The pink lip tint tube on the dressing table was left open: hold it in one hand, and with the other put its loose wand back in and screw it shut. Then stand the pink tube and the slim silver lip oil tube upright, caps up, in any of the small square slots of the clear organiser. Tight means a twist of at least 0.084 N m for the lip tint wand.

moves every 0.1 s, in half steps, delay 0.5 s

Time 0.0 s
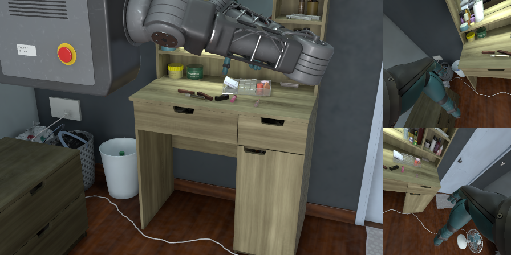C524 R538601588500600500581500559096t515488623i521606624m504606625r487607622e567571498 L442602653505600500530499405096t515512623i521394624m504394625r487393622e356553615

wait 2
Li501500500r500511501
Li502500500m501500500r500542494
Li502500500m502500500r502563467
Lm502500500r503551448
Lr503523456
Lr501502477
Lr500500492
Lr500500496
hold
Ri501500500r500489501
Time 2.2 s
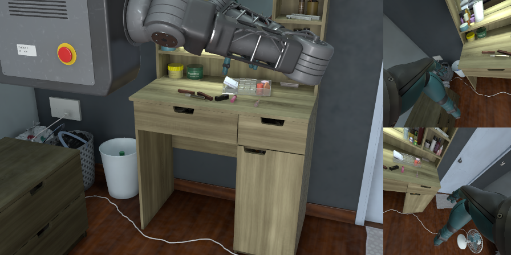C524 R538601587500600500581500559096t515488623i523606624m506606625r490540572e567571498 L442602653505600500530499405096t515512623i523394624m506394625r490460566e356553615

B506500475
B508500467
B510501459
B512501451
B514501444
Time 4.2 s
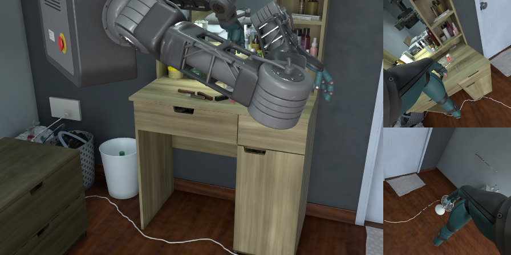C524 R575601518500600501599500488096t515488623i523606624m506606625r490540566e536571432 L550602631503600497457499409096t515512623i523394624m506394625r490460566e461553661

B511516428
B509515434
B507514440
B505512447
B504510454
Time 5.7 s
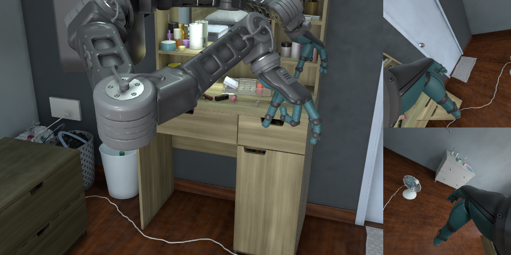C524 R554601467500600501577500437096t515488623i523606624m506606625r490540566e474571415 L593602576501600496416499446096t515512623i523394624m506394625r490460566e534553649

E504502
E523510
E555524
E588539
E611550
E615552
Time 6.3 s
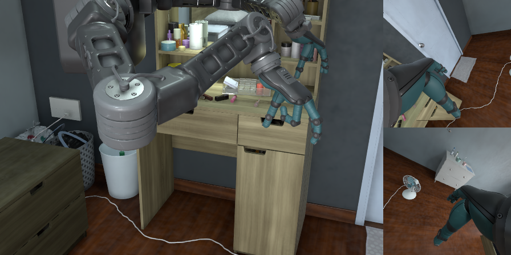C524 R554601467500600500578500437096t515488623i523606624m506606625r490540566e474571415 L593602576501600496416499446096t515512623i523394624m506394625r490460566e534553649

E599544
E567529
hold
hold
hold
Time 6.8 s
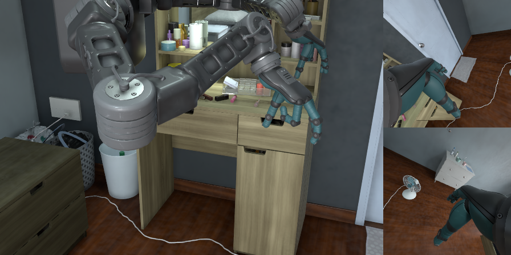C524 R554601467500600500578500437096t515488623i523606624m506606625r490540566e474571415 L593602576501600496416499446096t515512623i523394624m506394625r490460566e534553649

hold
hold
hold
L494508518500492500500t500496501i500506501m500505500
L489516538502482501500t500488501i500515501m500512500
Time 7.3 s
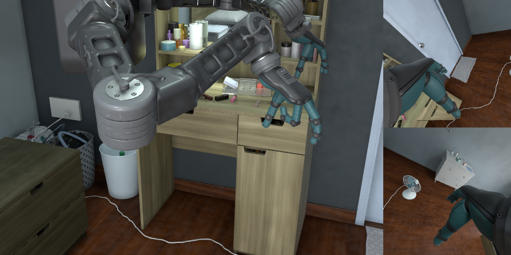C524 R554601467500600500578500437096t515488623i523606624m506606625r490540566e474571415 L593602576501600496416499446096t515512623i523394624m506394625r490460566e534553649

L483526560502472501500i501514501m500512500
L482532575502466504500t500487500i501511500m500512500
L476540593502458504500t500488500i500511500m500512500
L471544604502450504500t500487500i500511500m500512500e469512545
L469550612505446503500t500487500i500511500m500512500e465512547
L467550615505446503500t500489500i500512500m500512500e461516547
L465552614502446504500t500490500i500507500m500512500e460514544
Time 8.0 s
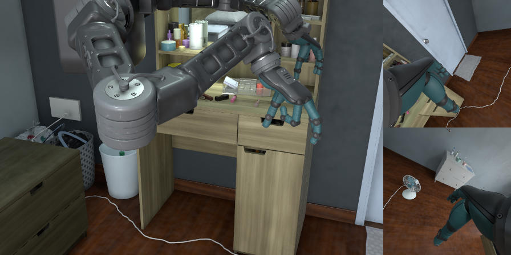C524 R554601467500600500578500437096t515488623i523606624m506606625r490540566e474571415 L591605585501600496424499435079t515501624i524409626m506406625r490460566e531555654

L465550614502444504500t500492500i500506500m500505500
L465550614503444502500t500498500i500503500m500504500
L463550615503444502500t500497500
L461548614504442500500i500503499m500503499
L461548614504442500500t501490498i499506499m500506499r500499498
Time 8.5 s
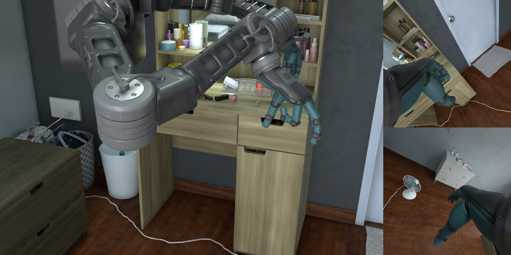C524 R554601467500600501578500437096t515488623i523606624m506606625r490540566e474571415 L583617612500600499459499409042t515482624i524427626m506425625r490460566e521559666

L459550613503442499500t500497500i500502500m500502500r500499500
L458550612502442501500t500501500i500498500m500499500r500500501e459498530
L458548612503442499500t499504501m500497501e461496526
L458548612503442499500i500498500e463494524
L453550612501442498500
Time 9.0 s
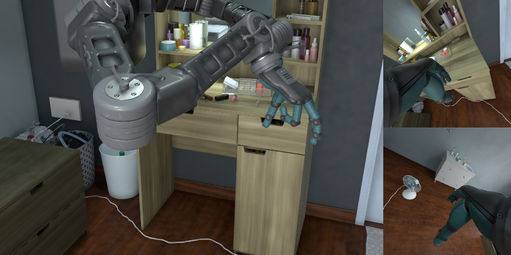C524 R554601467500600501578500437096t515488623i523606624m506606625r490540566e474571415 L574630640498600500507500400029t515476624i524432625m506431625r490460566e510562676

L452548609501442498500
L455544601501444498500
L460540592501448498500
L464536581499454497500
L469532572499460497500
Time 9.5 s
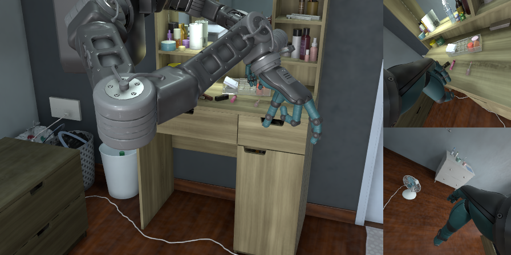C524 R554601467500600501578500437096t515488623i523606624m506606625r490540566e474571415 L563642669498600501555502417029t515475624i524431625m506431626r490460566e500562682

L472526563500468500500
L477522551500472500500
L481518540500478500500
L487514530501484498500
L493508517501492498500
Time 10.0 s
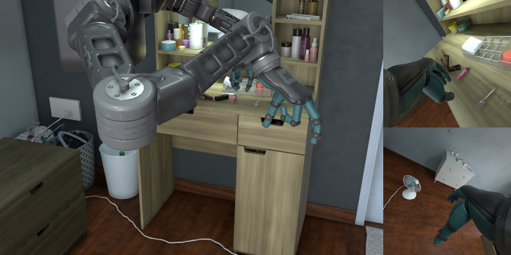C524 R554601467500600501578500437096t515488623i523606624m506606625r490540566e474571415 L552653692500600500586500450029t515475624i524431625m506431626r490460566e495563685

hold
hold
L500500500500500500500
hold
L501508503t500496499i500501500m500502499
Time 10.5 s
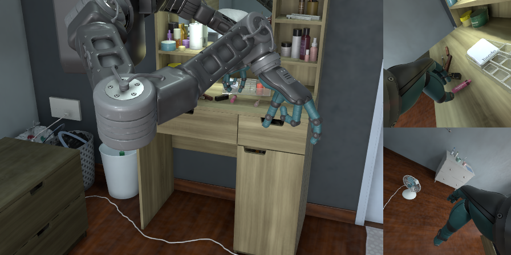C524 R554601467500600500578500437096t515488623i523606624m506606625r490540566e474571415 L547658704500600500595500468029t515475624i524431625m506431626r490460566e495565685

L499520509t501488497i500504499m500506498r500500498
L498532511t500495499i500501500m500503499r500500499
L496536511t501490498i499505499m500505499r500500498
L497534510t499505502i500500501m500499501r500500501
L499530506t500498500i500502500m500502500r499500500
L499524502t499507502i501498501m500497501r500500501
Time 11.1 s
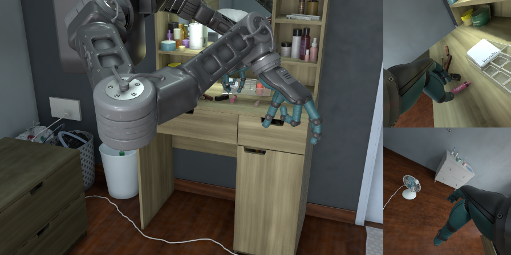C524 R554601467500600500578500437096t515488623i523606624m506606625r490540566e474571415 L547659704500600500595500469026t515473624i524432625m506432625r490460566e495566684

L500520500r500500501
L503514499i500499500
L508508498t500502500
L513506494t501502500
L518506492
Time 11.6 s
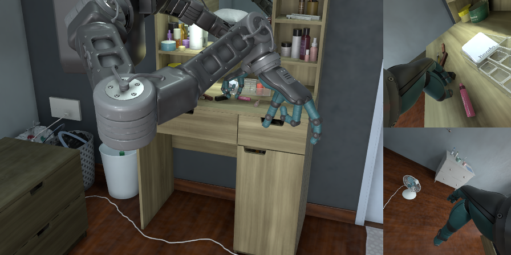C524 R554601467500600500578500437096t515488623i523606624m506606625r490540566e474571415 L547667707500600500595500469017t515467623i523435625m506436625r490460565e498570681

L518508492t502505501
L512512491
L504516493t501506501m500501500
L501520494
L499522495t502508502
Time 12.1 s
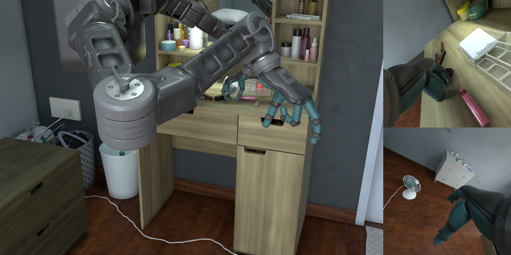C524 R554601467500600501578500437096t515488623i523606624m506606625r490540566e475571415 L548669706500600500595500469021t514469624i524434625m506434625r490460566e500572680

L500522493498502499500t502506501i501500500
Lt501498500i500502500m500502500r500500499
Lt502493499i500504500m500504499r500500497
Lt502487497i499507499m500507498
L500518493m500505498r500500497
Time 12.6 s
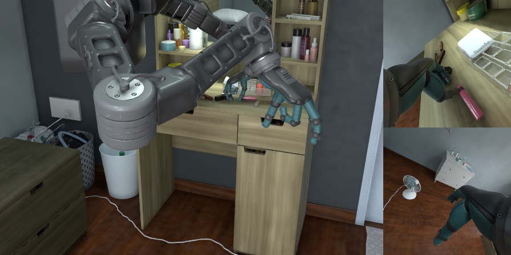C524 R554601467500600501578500437096t515488623i523606624m506606625r490540566e474571415 L550669706500600501595500470021t514469623i523433625m506434625r490460566e501572679

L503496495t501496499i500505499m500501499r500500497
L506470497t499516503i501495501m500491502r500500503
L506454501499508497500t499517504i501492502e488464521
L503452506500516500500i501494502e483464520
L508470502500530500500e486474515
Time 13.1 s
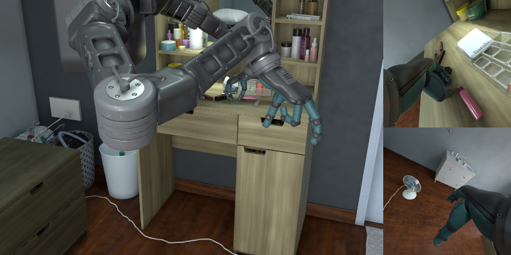C524 R554601467500600501578500437096t515488623i523606624m506606625r490540566e474571415 L549669707499600501595501469008t516461621i523436624m506440623r490460563e501573679

L512488500500542500500
L516496500500552500500i500500499
L517496503499558502500
L519496504499562502500
L520496502500566500500
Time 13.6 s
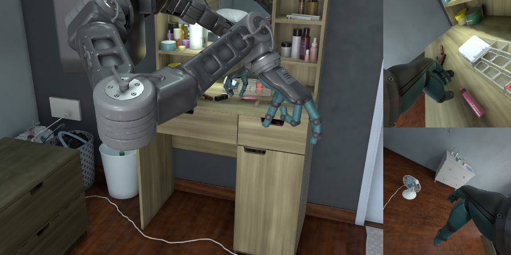C524 R554601467500600501578500437096t515488623i523606624m506606625r490540566e474571415 L550661707500600501592500462028t515474624i524431626m506432625r490460566e498566683

L520496502500566500500
L519496504500564500500
L519496504500560500500
L518496501500556500500
L513496501500548500500
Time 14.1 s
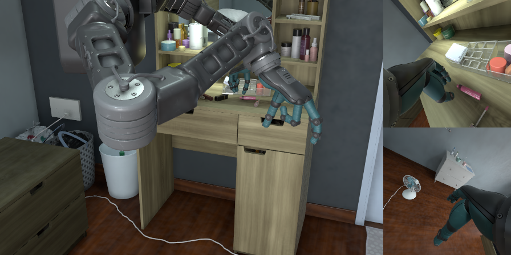C524 R554601467500600500578500437096t515488623i523606624m506606625r490540566e474571415 L555660707500600500564500423029t515475624i524432625m506432625r490460566e493563685

L512498503498542499500
L511498502498536499500
L508498502500532500500
L506498501500524500500
L506500501500518500500
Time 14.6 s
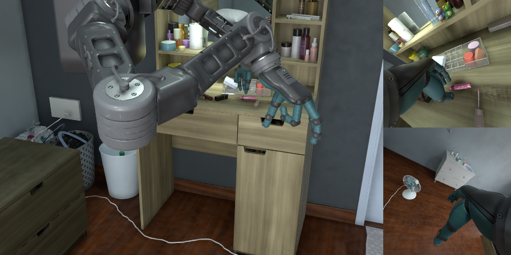C524 R554601467500600501578500437096t515488623i523606624m506606625r490540566e474571415 L559659708500600500516501401029t515475624i524431625m506432625r490460566e487559689

L504500500500510500500
hold
hold
hold
L507514504
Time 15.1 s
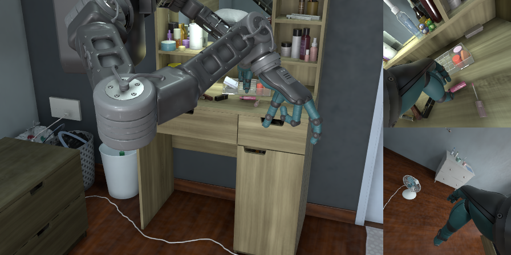C524 R554601467500600500578500437096t515488623i523606624m506606625r490540566e474571415 L562658708500600500488500401029t515475624i524431625m506432625r490460566e484557690

L512528507500498500500
L513536505
L511534504
L505530503
L502528501
L500522500
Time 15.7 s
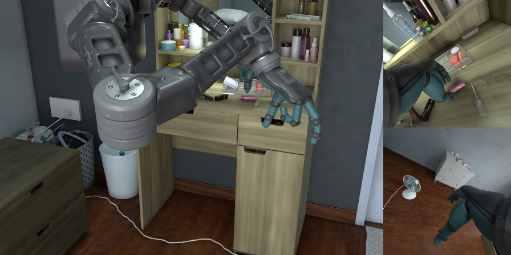C524 R554601467500600500578500437096t515488623i523606624m506606625r490540566e474571415 L563660709500600500485500401029t515475624i524431625m506432625r490460566e485559689

L501516498
L500508500
hold
Lt501499500
hold
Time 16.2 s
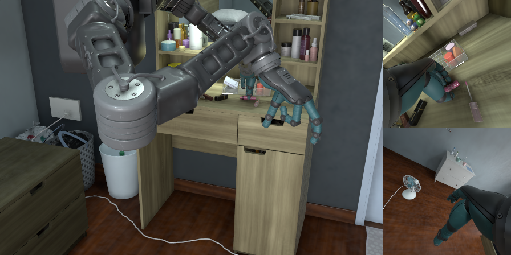C524 R554601467500600500578500437096t515488623i523606624m506606625r490540566e474571415 L565668709500600500486500401029t515475624i524431625m506432625r490460566e489563687

hold
L498502499
L498500499t501494500i500504500m500504500
Lt501495500
Lt501495500i500504500m500504500
Lt500495500i500504500m500504500
Li500504500m500504500
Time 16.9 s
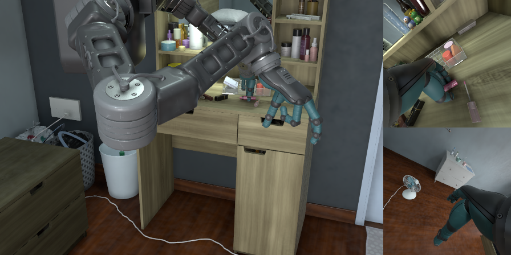C524 R554601467500600500578500437096t515488623i523606624m506606625r490540566e474571415 L565669709500600500486500401029t514475624i524431625m506432625r490460566e489563687

Lt500495500i500504500m500504500
Lt500495500i500504500m500504500
Lt500499499i500504500m500505500
Lt500496499i500501500m500501500
Lt501489497i499503499m500503498r500500498
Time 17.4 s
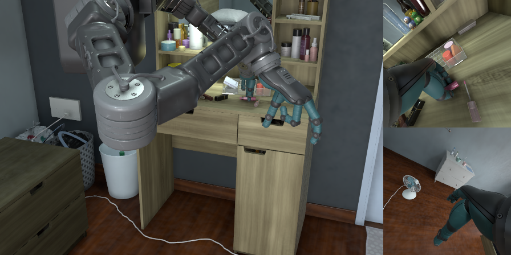C524 R554601467500600500578500437096t515488623i523606624m506606625r490540566e474571415 L565669709500600500486500401016t515469625i524438625m506438625r490460566e489563687

Lt501483495i499505498m500505497r500500497
Lt502483494i498506497m500507496
Lt501483494i499508497r500500497
Lt501484495m499508497r500500497
hold
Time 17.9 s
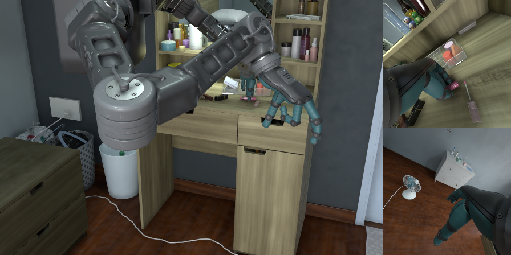C524 R554601467500600500578500437096t515488623i523606624m506606625r490540566e474571415 L565669709500600500486500401012t515468625i524440625m506440625r490460566e489563687

Lr500500497
hold
Lr500499497
L498496499500496500500
L496486495500490500500
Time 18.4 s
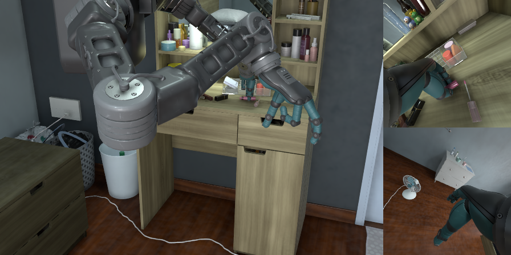C524 R554601467500600500578500437096t515488623i523606624m506606625r490540566e474571415 L565669709500600500486500401011t515466624i524440625m506440625r490460561e489563687

L494482494500482500500r500499499e504488500
L492484493500476500500
L492492490500470500500
L488498486500464500500t502484495r500499499
L486500485500456500500
